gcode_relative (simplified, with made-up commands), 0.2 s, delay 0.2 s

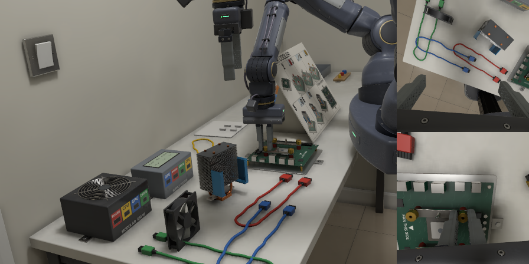R 412 -21 53, 0 0 -100, 98 -19 0, 14. L 443 303 343, 0 0 -100, 0 -100 0, 110. Base. Camera 320 1186 500, 22 -93 -31, -98 -20 -10

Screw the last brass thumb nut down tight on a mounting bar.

T1 G91 G1 X-0.4 Y-0.9 Z-0.1 A-0.1 B-0.4 C-23.4 S3.9
